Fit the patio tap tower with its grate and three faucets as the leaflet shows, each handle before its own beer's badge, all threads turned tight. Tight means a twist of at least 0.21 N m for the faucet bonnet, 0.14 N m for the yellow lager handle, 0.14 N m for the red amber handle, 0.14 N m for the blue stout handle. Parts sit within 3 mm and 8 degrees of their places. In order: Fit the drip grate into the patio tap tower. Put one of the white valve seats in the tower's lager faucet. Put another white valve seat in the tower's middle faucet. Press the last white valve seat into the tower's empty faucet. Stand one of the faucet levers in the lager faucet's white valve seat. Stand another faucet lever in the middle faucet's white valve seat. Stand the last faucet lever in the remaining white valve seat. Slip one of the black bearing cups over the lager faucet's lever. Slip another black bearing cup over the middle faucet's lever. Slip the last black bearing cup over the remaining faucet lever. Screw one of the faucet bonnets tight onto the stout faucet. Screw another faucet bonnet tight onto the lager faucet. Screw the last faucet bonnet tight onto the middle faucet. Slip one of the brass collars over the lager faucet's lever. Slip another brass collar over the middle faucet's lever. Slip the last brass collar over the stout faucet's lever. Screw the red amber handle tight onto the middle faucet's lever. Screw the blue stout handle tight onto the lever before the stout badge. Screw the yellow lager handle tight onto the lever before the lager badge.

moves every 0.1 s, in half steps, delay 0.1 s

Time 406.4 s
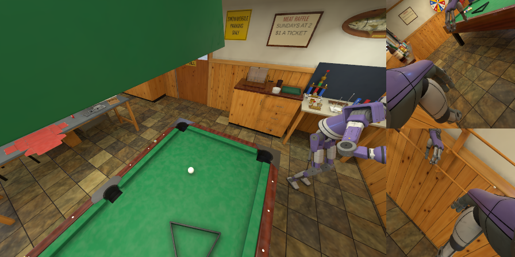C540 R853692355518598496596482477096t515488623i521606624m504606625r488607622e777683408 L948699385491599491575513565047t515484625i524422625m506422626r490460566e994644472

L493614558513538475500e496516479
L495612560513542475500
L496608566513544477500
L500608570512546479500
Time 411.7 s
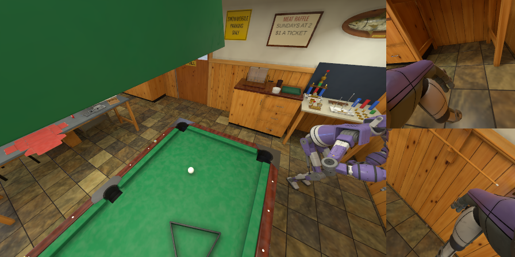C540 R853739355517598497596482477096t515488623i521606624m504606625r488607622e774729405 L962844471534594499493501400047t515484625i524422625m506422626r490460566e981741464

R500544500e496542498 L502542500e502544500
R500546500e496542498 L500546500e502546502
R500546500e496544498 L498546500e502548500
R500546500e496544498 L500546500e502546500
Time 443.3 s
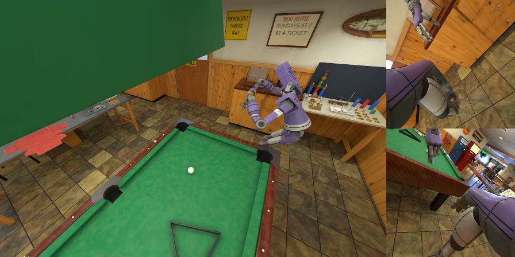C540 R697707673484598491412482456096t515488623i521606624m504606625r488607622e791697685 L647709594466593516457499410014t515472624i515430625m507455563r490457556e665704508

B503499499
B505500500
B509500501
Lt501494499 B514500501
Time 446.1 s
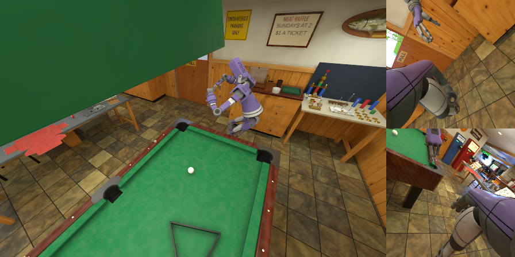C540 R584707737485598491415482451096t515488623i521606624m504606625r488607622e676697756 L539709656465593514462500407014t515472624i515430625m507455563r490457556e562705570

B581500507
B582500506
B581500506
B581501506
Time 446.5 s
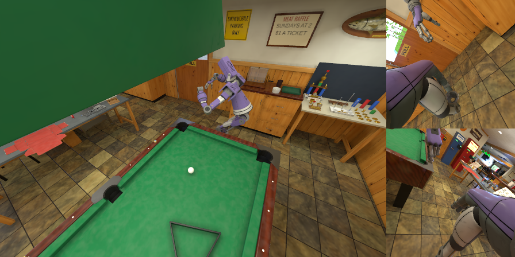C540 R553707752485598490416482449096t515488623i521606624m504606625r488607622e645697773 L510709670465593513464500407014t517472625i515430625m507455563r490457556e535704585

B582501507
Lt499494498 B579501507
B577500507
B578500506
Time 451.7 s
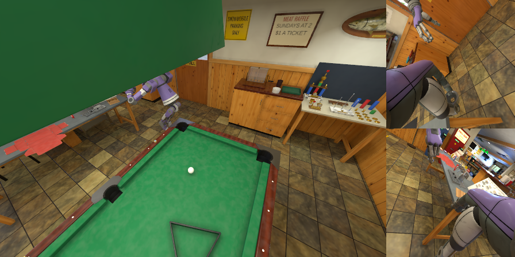C540 R291707821485598490418482446096t515488623i521606624m504606625r488607622e382697845 L251709737464593512468500405014t516472624i515430625m507455563r490457556e278704653

B569531495
B568530496
B567530496
B564529496
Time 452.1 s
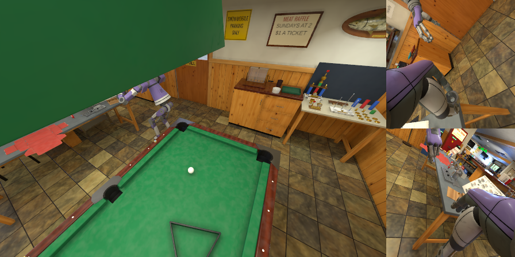C540 R260707824485598490417482447096t515488623i521606624m504606625r488607622e351697847 L219709740465593512467500406014t516472624i515430625m507455563r490457556e246704656

B562528496
B560527496
B556525497
B552523497
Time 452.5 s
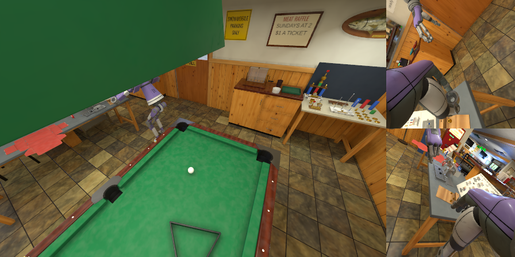C540 R233707826485598490417482448096t515488623i521606624m504606625r488607622e325697848 L191709743465593513466500406014t516472624i515430625m507455563r490457556e217704659

B548521497
B544520497
B540518498
B536517498
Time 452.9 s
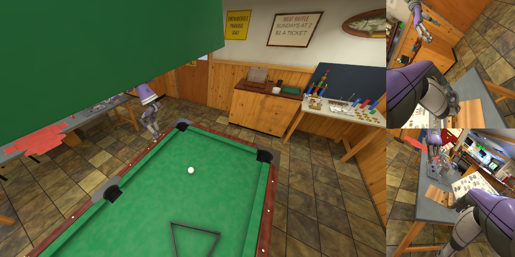C540 R212707829485598490416482448096t515488623i521606624m504606625r488607622e304697850 L169709746465593513465500406014t516472624i515430625m507455563r490457556e195704662

B531514498
B526511498
B521509499
B516507499
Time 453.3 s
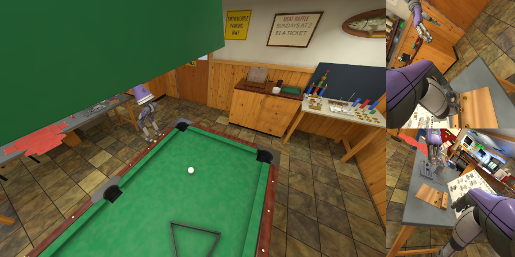C540 R198707830485598490416482449096t515488623i521606624m504606625r488607622e290697851 L155709748465593513464500407014t516472624i515430625m507455563r490457556e180704663

B511505499
B506503499
hold
hold
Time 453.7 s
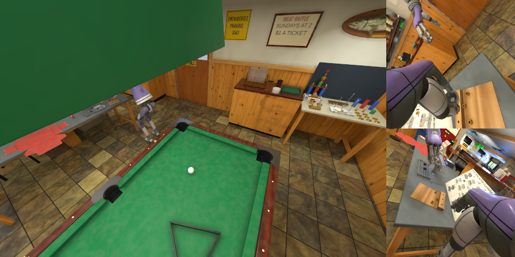C540 R193707831485598490416482449096t515488623i521606624m504606625r488607622e285697851 L149709749465593513464500407014t516472624i515430625m507455563r490457556e174704664

hold
hold
hold
L499518506505500511500
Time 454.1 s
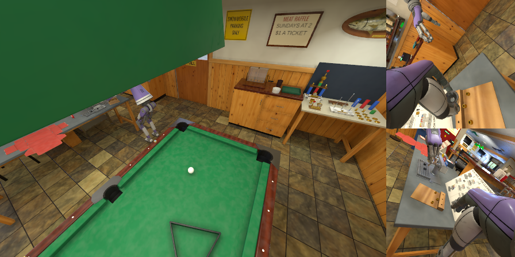C540 R193707831485598490416482449096t515488623i521606624m504606625r488607622e285697851 L150709749465593513464500407014t516472624i515430625m507455563r490457556e174705664

L499536512508500521500
L500554518512500532500t500493498i501507498
L498558520514500536500t500494499i501506499
L498564520514500538500t501493498i501507498
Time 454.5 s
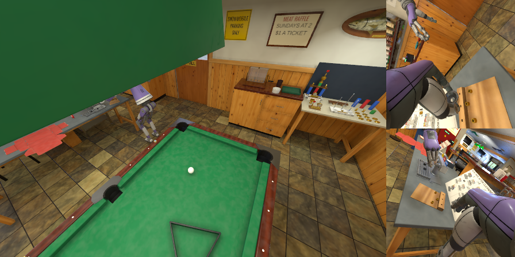C540 R193707831485598490416482449096t515488623i521606624m504606625r488607622e285697851 L149715751454587517464500407014t515472624i515430625m507455563r490457556e179709661

L498564520514500538500t501491498i501509498
L499566522516500538500t501489497i501510497
L497564522516500538500t501487497i502512497
L497566522515500540500t501485496i502513497m500499499r500500499
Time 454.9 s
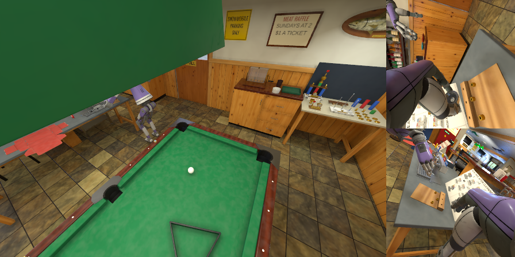C540 R193707831485598490416482449096t515488623i521606624m504606625r488607622e285697851 L147727756433570525464500407014t516472624i515431625m507455563r490457556e190717656

L497566522514498538500t501484496i502515497
L497568522514498538500i502515496
L498564520514500538500
L498556514511500529500
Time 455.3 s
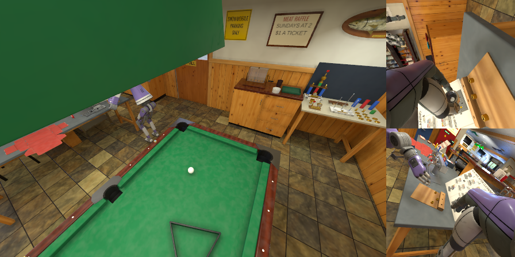C540 R193707831485598490416482449096t515488623i521606624m504606625r488607622e285697851 L146740760417547530465500406014t516471624i515430625m506455563r490457556e205727657

L499546508506500517500
L499540506503500508500t501487497i501512497
L500534504t501492498i501507498
L500534502t500494499i500505499
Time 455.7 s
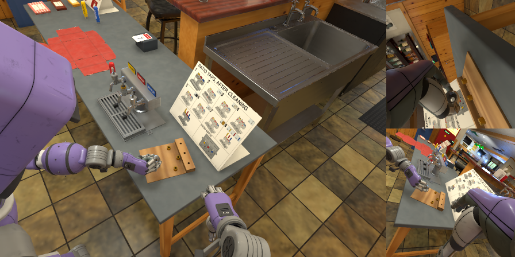C549 R528657310497598518485482597096t515488623i521606624m504606625r488607622e512647217 L482699380564533569426500568014t516471624i516431625m506455563r490457555e361681357

L500530500m500501501r500500501
L500520500
Lt501494498
hold
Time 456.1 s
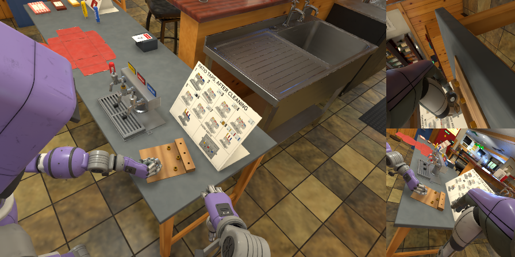C549 R528657310497598518485482597096t515488623i521606624m504606625r488607622e512647217 L483705380564533570426500568014t516472625i515430625m507455563r490457556e361682356

hold
L500508500503500497500
L500518500505500495500
L498520499505500495500
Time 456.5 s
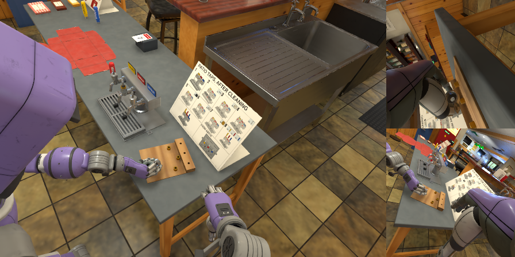C549 R528657310497598518485482597096t515488623i521606624m504606625r488607622e512647217 L483706380564532570426500568014t516471624i515430625m507455563r490457556e361683355

L498514501
L500508500
L502508499
hold
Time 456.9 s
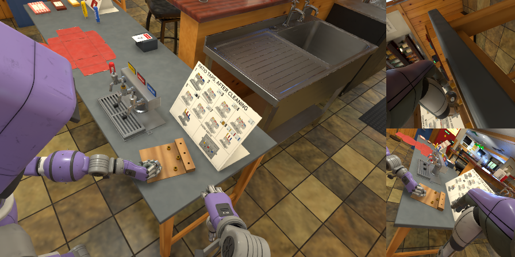C549 R528657310497598518485482597096t515488623i521606624m504606625r488607622e512647217 L482709380565529570426500568014t516472624i515430625m507455563r490457556e361683353

hold
hold
Lt500497500i501503500
Lt500501500i500501500
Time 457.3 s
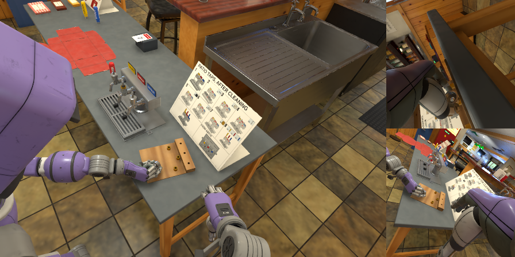C549 R528657310497598518485482597096t515488623i521606624m504606625r488607622e512647217 L483709380565529570426500568014t516472624i515430625m507455563r490457556e361684353

Li500499500
Lt500502500i500498500
Lt500502500i500497500
Lt500503500i500497500
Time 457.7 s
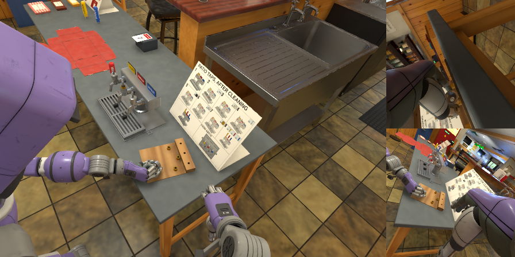C549 R528657310497598518485482597096t515488623i521606624m504606625r488607622e512647217 L483709380565529570426500568017t516473624i515428625m507455563r490457556e361684353

Lt500508500i500495500m500501504r500501503
Li500497500m500501507r500501505
Li500499500m500501507r500501505
Lt499503500m500500506r500501505
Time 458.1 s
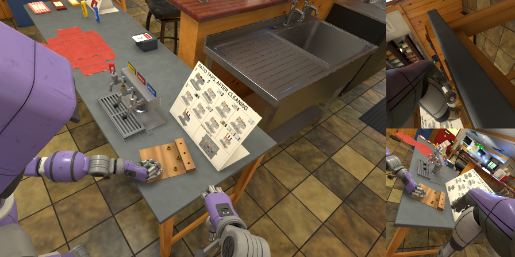C549 R528657310497598518485482597096t515488623i521606624m504606625r488607622e512647217 L483709380565529570426500568026t516481624i515423625m507457569r490458560e361684353

Lr500501504
Lm500500503r500501504
hold
hold
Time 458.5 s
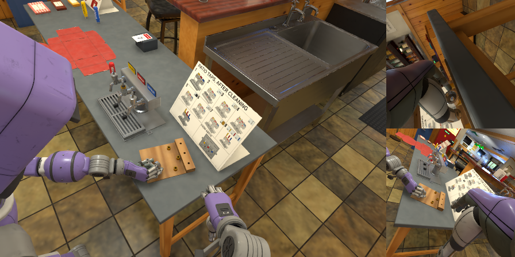C549 R528657310497598518485482597096t515488623i521606624m504606625r488607622e512647217 L483709380565529570426500568028t515483624i515423625m507457574r490460565e361683353

L502498499
L501498498
hold
hold
hold
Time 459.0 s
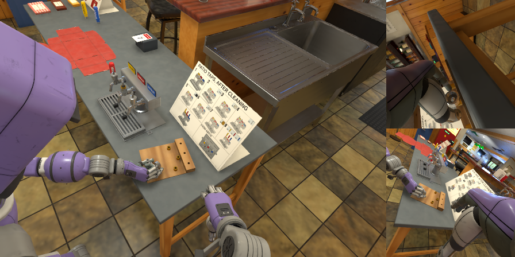C549 R528657310497598518485482597096t515488623i521606624m504606625r488607622e512647217 L483709380565529570426500568028t515483624i515423625m506457574r490460566e362684353

L504498501497500503500
L506496500493500506500
L507494502489500511500
L502496501482500516500e509490526
L501494504477500521500
